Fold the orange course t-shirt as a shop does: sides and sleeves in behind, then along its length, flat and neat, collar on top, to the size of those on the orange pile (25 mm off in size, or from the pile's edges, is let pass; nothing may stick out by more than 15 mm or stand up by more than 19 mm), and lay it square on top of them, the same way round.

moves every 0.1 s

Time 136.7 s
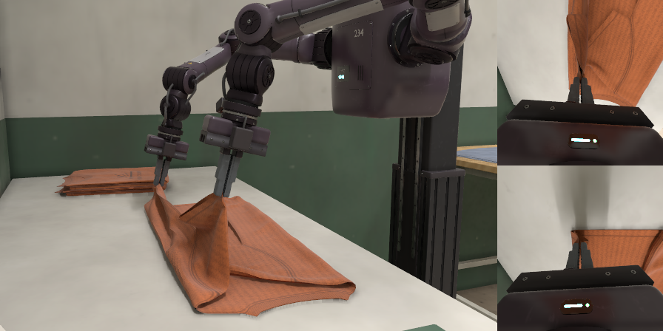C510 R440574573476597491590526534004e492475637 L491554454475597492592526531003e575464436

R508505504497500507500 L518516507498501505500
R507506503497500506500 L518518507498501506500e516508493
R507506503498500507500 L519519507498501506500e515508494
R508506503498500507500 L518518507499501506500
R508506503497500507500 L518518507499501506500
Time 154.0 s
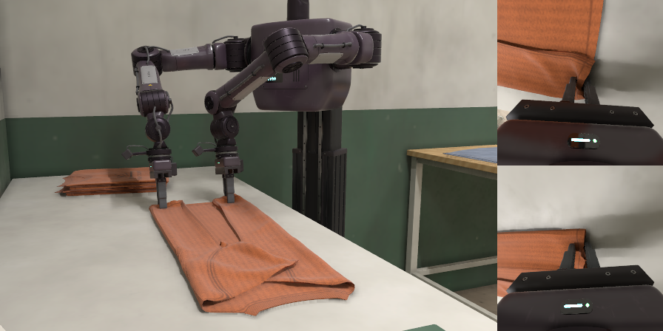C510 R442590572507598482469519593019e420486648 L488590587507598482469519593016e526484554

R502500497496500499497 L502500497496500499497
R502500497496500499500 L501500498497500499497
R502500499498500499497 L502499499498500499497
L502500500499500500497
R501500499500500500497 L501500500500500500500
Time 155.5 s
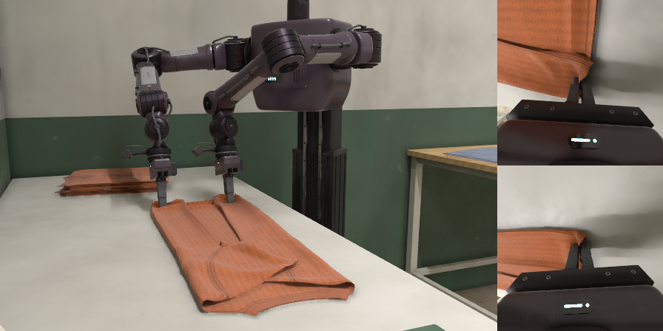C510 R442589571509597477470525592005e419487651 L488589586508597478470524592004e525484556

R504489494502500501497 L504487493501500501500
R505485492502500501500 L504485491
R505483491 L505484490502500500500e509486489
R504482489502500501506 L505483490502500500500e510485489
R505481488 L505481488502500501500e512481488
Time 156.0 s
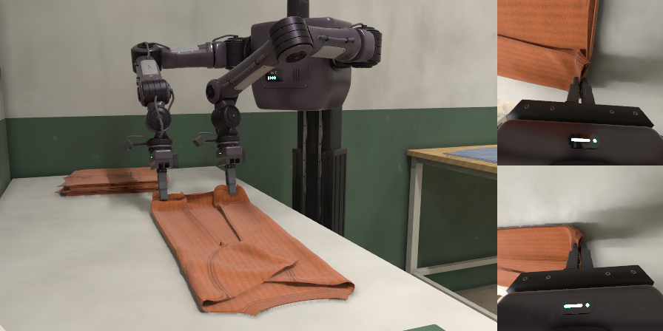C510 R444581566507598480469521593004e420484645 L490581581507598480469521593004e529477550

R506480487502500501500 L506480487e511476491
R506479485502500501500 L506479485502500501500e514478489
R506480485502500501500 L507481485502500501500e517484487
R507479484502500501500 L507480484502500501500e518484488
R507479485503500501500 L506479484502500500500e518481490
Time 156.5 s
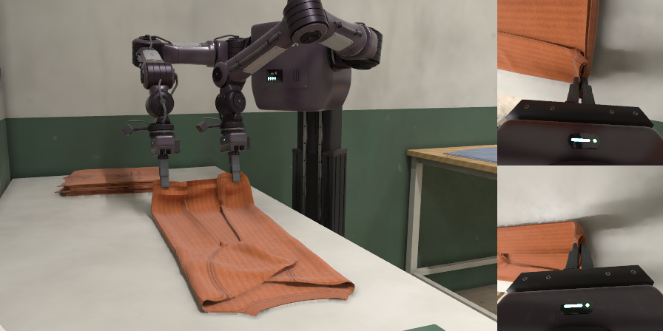C510 R447570558506598484469517593004e423479637 L493570573506599484469517594004e538466543

R506479484503500501500 L506479484503500500500e517478493
R507480484 L507481485502500501500e518480493
R507481484502500501500 L507482484502500501500e520486491
R506482485502500501500 L507482484502500501500e520490491
R507483485502500501500e514486480 L507483485502500500500e519491492
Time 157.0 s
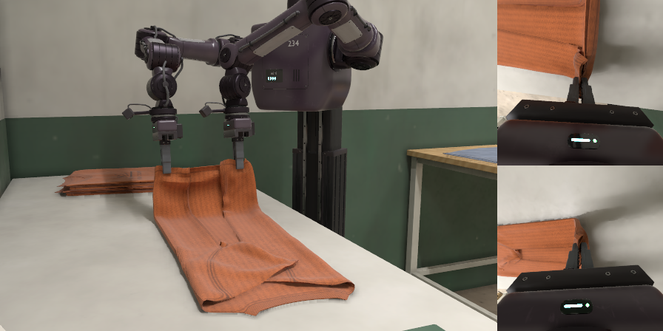C510 R450560549505599488469513594004e429473626 L496560564504599488469513594004e549456539

R506485486502500501500e515483480 L506485486502500500500e517493494
R505486487e515487482 L505486487502500501500e516494494
R505487488501500501500 L505487488
R504489490501500501500 L504490491501500500500
R504492493 L503492493
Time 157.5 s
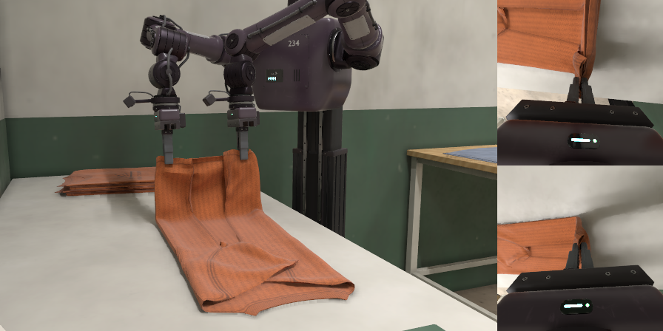C510 R452553541503600491469509594004e436467618 L498553557503600491469509595004e557452536

R502495497501500500500e508495492 L502495496
hold
hold
L501500501
hold
hold
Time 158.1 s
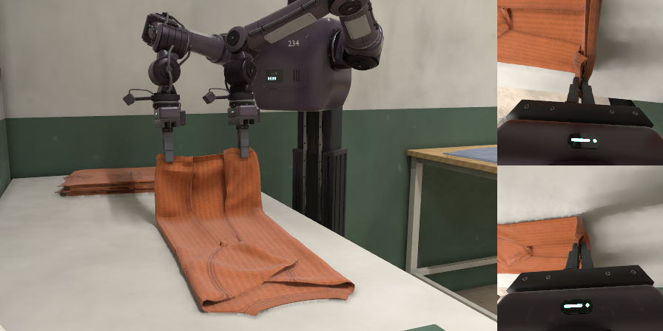C510 R453552540503600492469509595004e437465617 L499552555504600491469509595004e558452536

R501500501
hold
R500500501
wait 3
B502502500
B506508500
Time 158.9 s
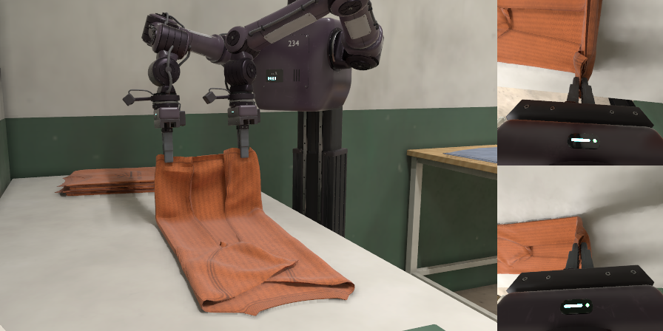C510 R453552540503600492469509595004e437465617 L499552555504600491469509595004e558452535

B512517500
L502500498501500501500 B518525500
B524533500
B530539500
L502500500 B534545500
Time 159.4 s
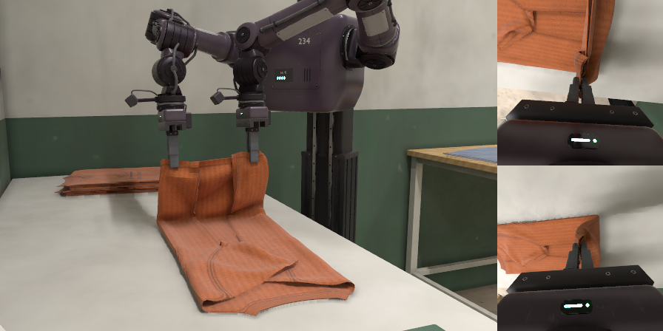C510 R459552519503600492469509595004e443465599 L506552534503600492469509595004e565452517

B536549500
B538551499
R502498502 B539552499
B539553500
B538551500
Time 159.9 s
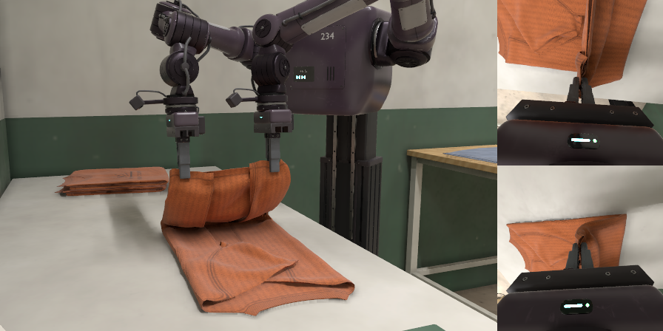C510 R470552486503600492469509595004e454465566 L517552501503600492469509595004e576452484

B535548500
B532544500
B528538499
B523531499
B518523500
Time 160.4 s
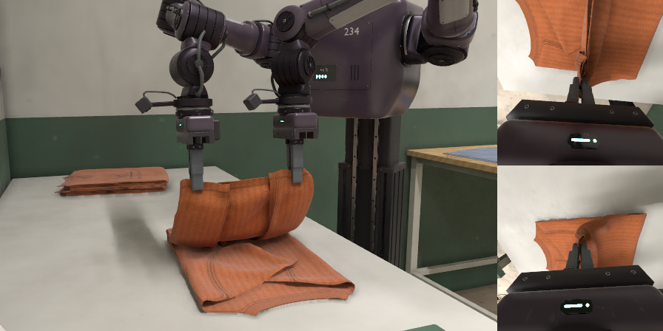C510 R479552460503600492469508595004e463465539 L525552475503600492469508595004e585452457

B512515500
B505507500
hold
hold
hold
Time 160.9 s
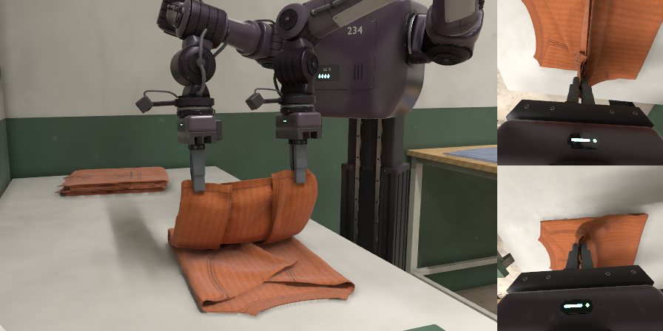C510 R480552458503600492469509595004e464465534 L526551473503600492469509595004e586452452

hold
hold
hold
L501499501
hold
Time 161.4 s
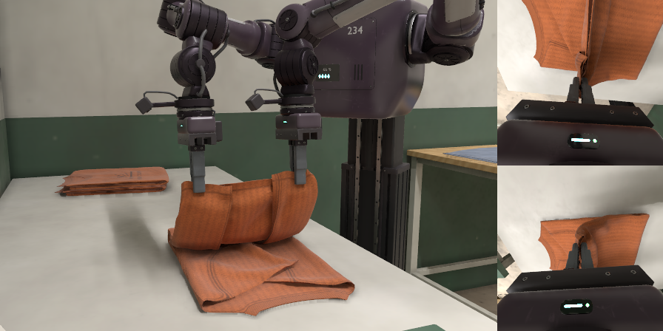C510 R480552457503600492469509595004e464465534 L526552472503600492469508595004e586452452

hold
hold
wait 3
R501499502
R500499503 L500499503 B501501500
R500499504 L500499504 B502502500
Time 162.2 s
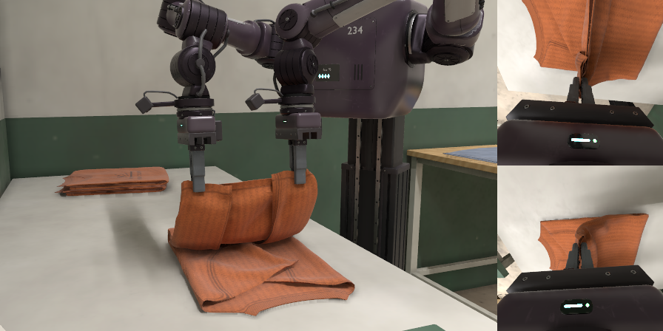C510 R479552458503600492469509595004e464465534 L526552472503600492469509595004e586452452

R500500504 L500500504 B502503500
R499500505 L499500505 B503504500
R499499507 L499499506 B503506500
R498498508 L498499507 B504506501
R498499508 L499500509 B505507501
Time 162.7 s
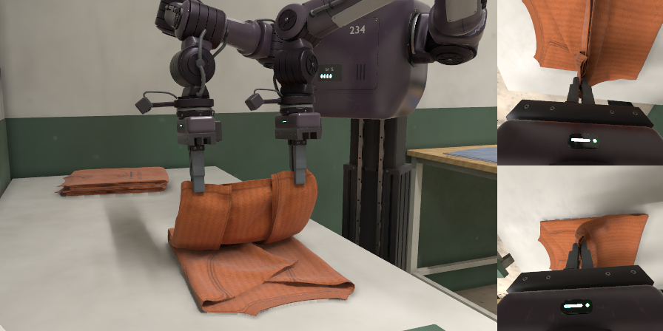C510 R479552458503600492469509595004e463465534 L526552472503600492469509595004e585452450

R498499509 L498499510 B505508500
R497500510 L497499510 B506509500
R497499511 L497499511 B506509500
R497499512 L497500511 B507509500
R496499513 L496500512 B507510500
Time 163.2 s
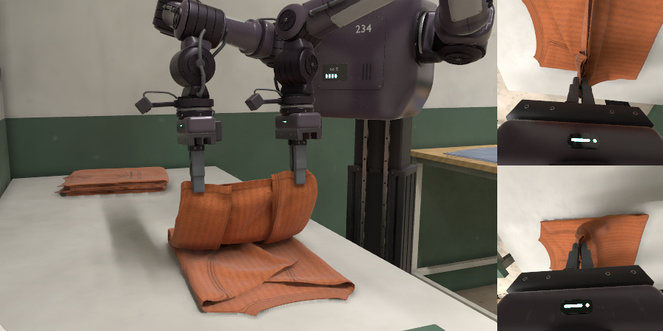C510 R480552457503600492469509595004e462465533 L526552472503600492469509595004e583453446

R496499514 L496499514 B508511501
R496499514 L496499514 B508512501
R496499514 L496499514 B508513501
R496499515 L496500514 B508513500
R496499515 L496500515 B509513500
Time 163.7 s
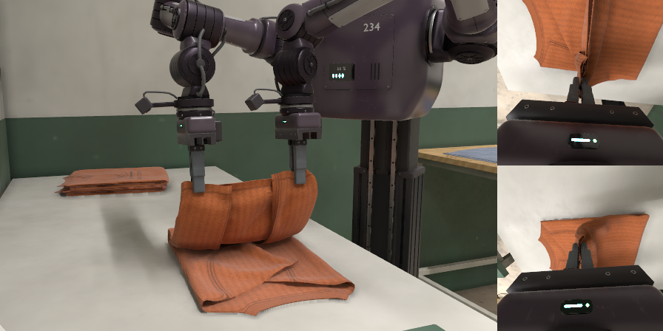C510 R480552457503600492469509595004e460465533 L526552472503600492469509595004e581454442

R495499516 L495499516e489499508 B509513500
R495500516 L495499515 B509513501
R495499516 L495499515 B510514501
R496499516 L496500516 B510514500
R496500515 L496500515 B509514500
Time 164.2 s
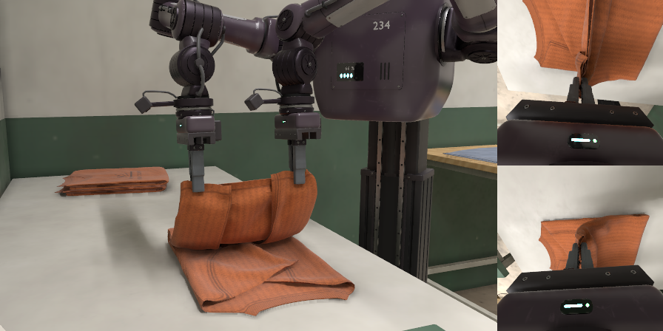C510 R479552457503600492469509595004e460465532 L525552472503600492469509595004e578454437

R495499516 L495499516 B509514501
R495498517 L496499517 B509514501
R496499516e497498512 L496499516 B509513500
R496499515 L496499515 B509513500
R496499514 L496499514 B509513500
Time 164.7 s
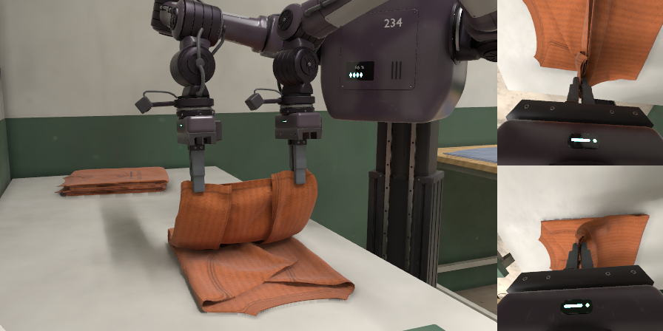C510 R479552457503600492468509594004e461465532 L526552472503600492468509594004e575455433

R496500514 L496500514 B509513501
R496499514 L496500514 B509512501
R497499513 L496499513 B508511500
R496499513 L497499513 B507511500
R496499513 L498499513500501500500 B507511500
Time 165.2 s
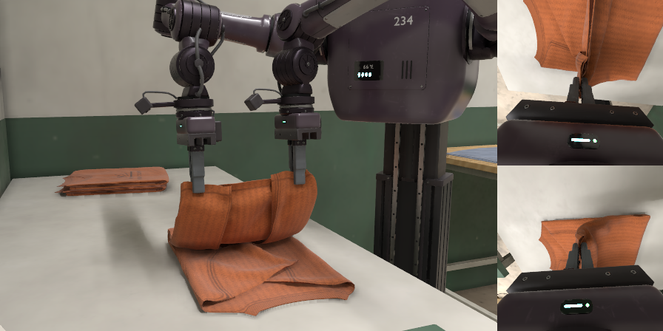C510 R479552457504600492468509594004e462466532 L525552472503600492468509594004e574456431

R498499511 L498499511 B507510500
R498499510 L497500509 B506509501
R497499509 L497500508 B505508501
R498499509 L498499509e495498508 B505507500
R499499509 L499499508 B505506500
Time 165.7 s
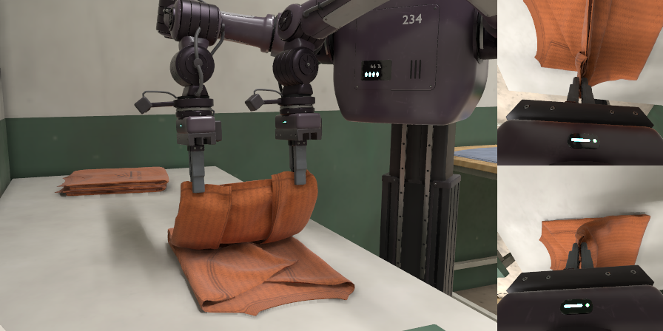C510 R480552456503600492468509594004e463467532 L526552471503600492469509595004e573456429

R499499507500501500500 L499499507 B504506500
R499500505 L500499506 B503505500
R500499504 L501499504 B502504500
R501499504 L500500503 B502503500
R501499503 L500500503
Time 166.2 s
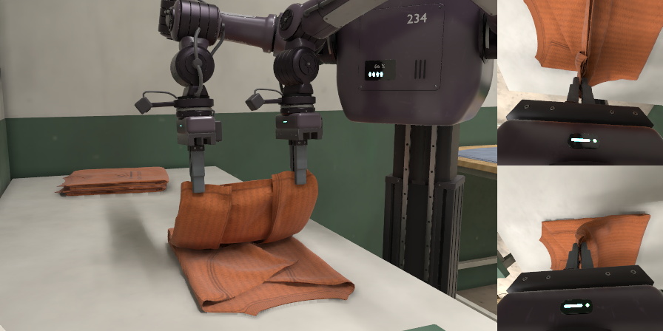C510 R480552456503600492469509595004e464467533 L526552471503600492469509595004e572456428

B501501500
hold
hold
R502499500
hold
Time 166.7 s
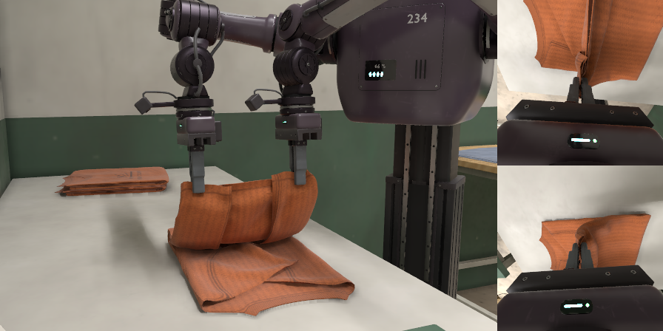C510 R480552456504600492469509595004e465467532 L526552471503600492469509595004e572456428

hold
hold
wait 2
R503501497501500501500 L503501497501500501500
R505503493502500501500e502494482 L505504494502500501500
R506505490503500501500e503490478 L506506491504500501500
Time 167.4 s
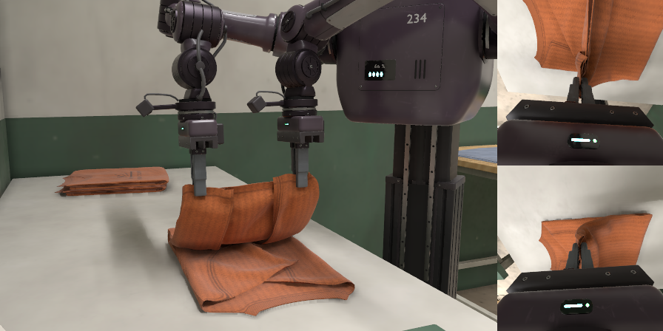C510 R481553454503600494469506595004e465466529 L527553470502600494469506595004e573457426

R505505489504500502500 L506506489504500501500
R506507488504500502500 L507507487504500502500
R507508488505500502500e506496469 L507509488505500502500
R508509487505500502500e510491465 L507510487506500502500
R508509485505500503500e511494465 L507510486506500502500
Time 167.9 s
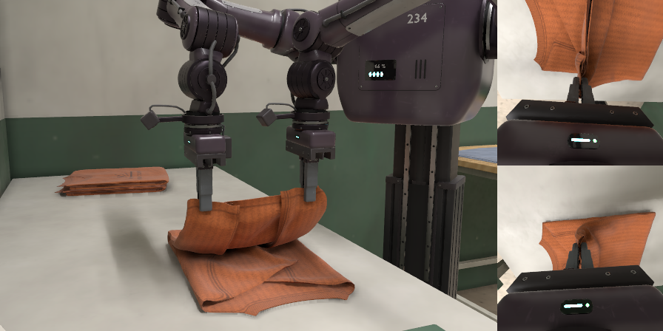C510 R484558447499600503469496595004e468462513 L530558462499600504469496595004e581460416

R507511485506500503500e511501465 L507511485506499503500
R507512486506500503500 L507513485506499503500
R507513486506500503500 L507514486506500502500
R506513487506500502500 L507514486506500502500
R506514487506500502500 L506514487506500503500
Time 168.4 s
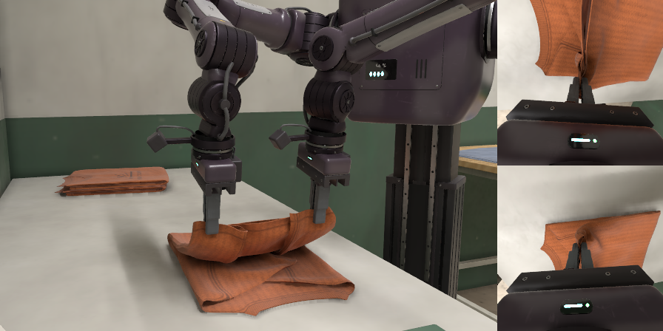C510 R486566439495599515469484594004e475465495 L533566454494599515468484593004e591466406

R506514487506500503500 L506514488506500503500
R506514488506499503500 L506514488506500502500
R506514489505499502500 L506515488506500502500
R505514490505500502500e523510473 L504514489505500502500
R504514491505500502500e526507473 L504513491505500502500
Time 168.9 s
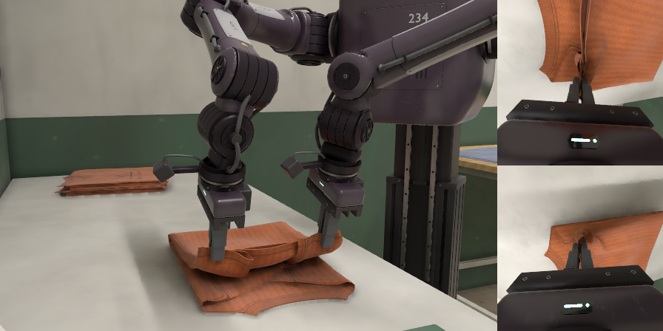C510 R489574432491596526469472591004e486470480 L535574448491596526470473591004e601473400

R503512492504500502500e524508477 L504512492504500502500
R503511494503500502500 L503512493504500502500
R502510495503500502500 L502510495503500502500e506506497
R502508497503500501500 L502507496502500501500
R502504499 L501503498
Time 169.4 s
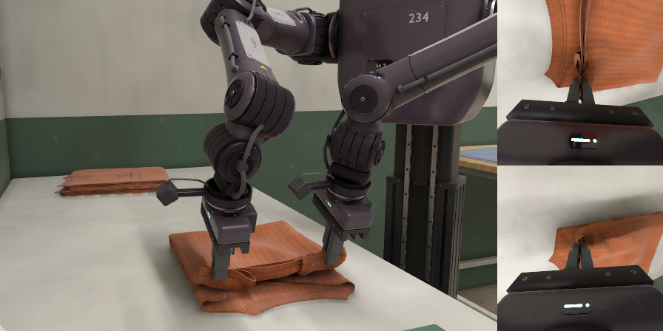C510 R490580429488594532470466589004e496475471 L536580444488594532470466589004e605477398

L501501500501500500500
R500499502
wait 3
L500499501
hold
L500499502
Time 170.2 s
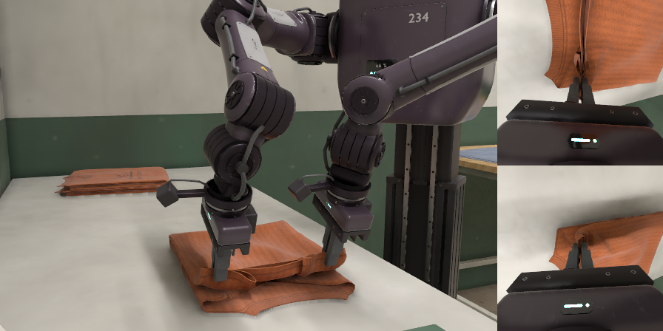C510 R490580429488594532470466589004e496476471 L536580444488594532470466589004e605478398

hold
hold
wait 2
R501500500 L501500499
R502501498501500501500 L501502498501500500500
R502503497502500501500 L502503496502500501500
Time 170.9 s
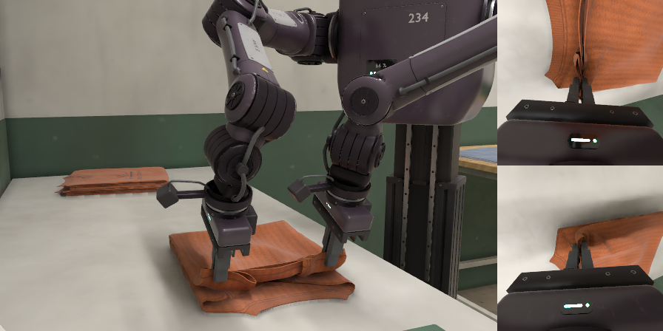C510 R490580428488594532470465589004e497476470 L536580444488594533470465589004e605478398

R502503496502500501500 L503503495502500501500
R502503496502500501500 L503504495502500501500
R503504496502500501500 L503504495502500501500
R503504496502500501500 L502504496502500501500
R503503497502500501500 L502504496502500501500
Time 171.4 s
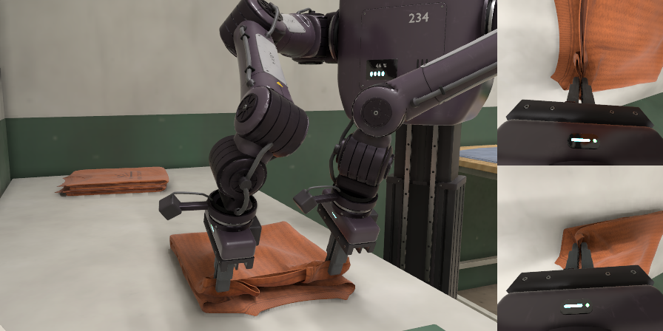C510 R491583425487592537471461587004e506482465 L537583441487592537471461587004e609480397

R502502497 L502503496
R501502499501500501500 L502502497501500500500
R501501501
hold
L500499501
hold
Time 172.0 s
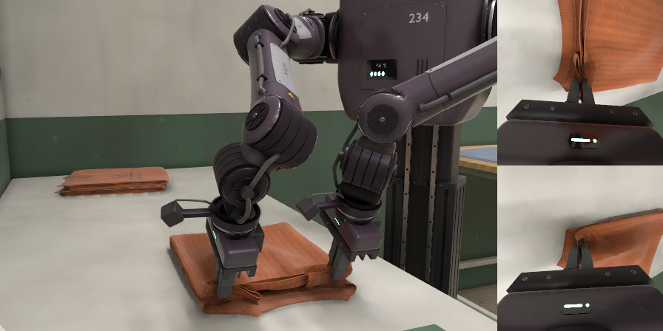C510 R492584424486591538472459587005e511485463 L538584439486591538471459587004e610481396

hold
hold
R500498503
R500498504
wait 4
R501499503500500500514 L501499501500500500515
L500499501500500500514
hold
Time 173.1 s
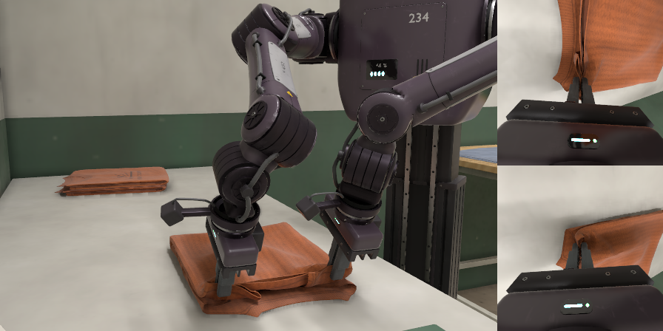C510 R492584424486591538472459587004e510485463 L538584439486591538471459587004e610481396

hold
L501500501
hold
R501499501499500499500 L501500500499500500500
R502499498498500499500 L502499497497500500500
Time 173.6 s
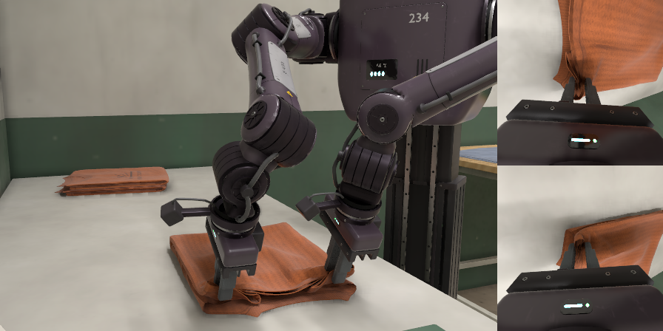C510 R492584424486592538471460587018e510485463 L538584439486592538471460587018e610481396

R502499496496500499500 L502499494496500499500
R503499495495500498500 L503499493495500498500
R503499494494500498500 L503499492494500498500
R504499493494500498500 L503499492494500498500
R504498492493500498500 L504499491494500498500
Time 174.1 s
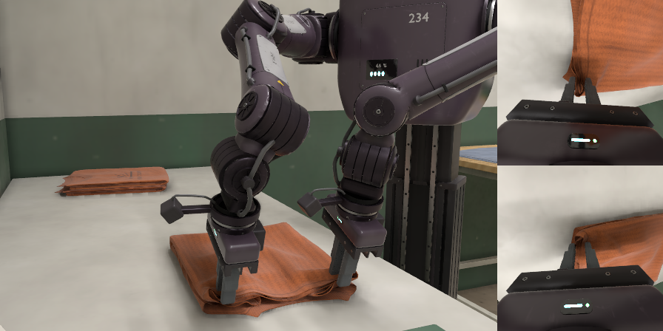C510 R493584419489595529470469590018e505482465 L539584434489595529470469590018e608478397

R505498490492500497500 L504498489493500497500e492491503
R504497489492500497500 L504497488492500497500e490488504
R504496490492500497500 L504497489491500497500e492491503
R504495492492500497500 L503496492492500497500e492493503
R503495496494500498500 L503495496494500497500
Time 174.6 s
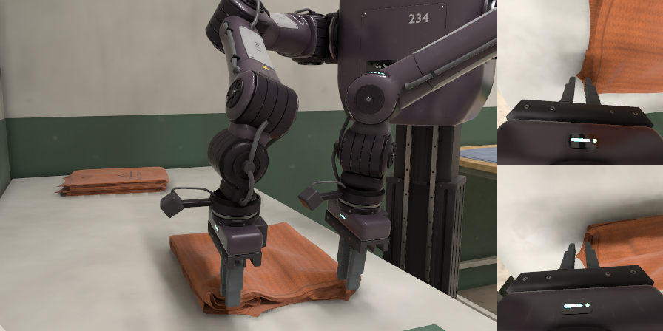C510 R495583413494599515469484594018e497479470 L541583428495599515469484594018e605473398

R501491499495500498500 L501491498495500498500
R501490501496500498500 L501490500495500499500
R501487501496500499500 L501488501496500499500
R501485501496500499500 L500486501497500499500
R500484502496500498540 L501484502497500498540
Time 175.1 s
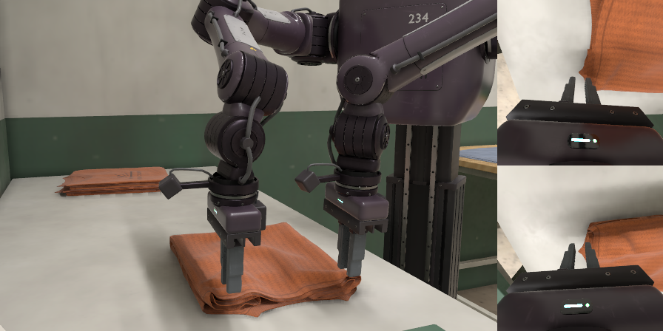C510 R496577413497600507469493595018e491474475 L541577428497600507468492595018e603469400

R500483503497500499540 L500483503496500499540
R500483504497500499540 L500483503497500499540
R500483504497500499540 L500484503497500499540
R499484504498500499540 L500484504497500499539e495488505
R500486504498500499540 L500485504498500499500
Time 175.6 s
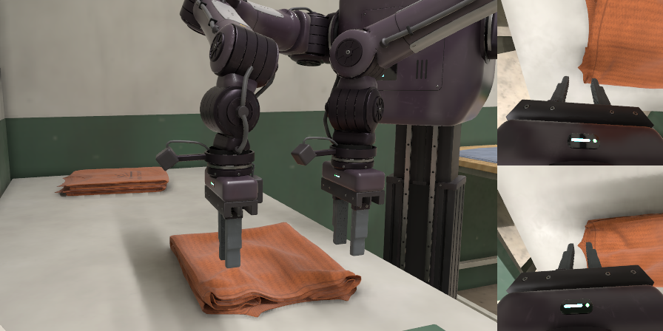C510 R495568414499600501468499595030e485468481 L541568429499600501468499595049e601463402

R501489503499500499530 L500490503499500499500
R500495502
L501499500
hold
L501499501
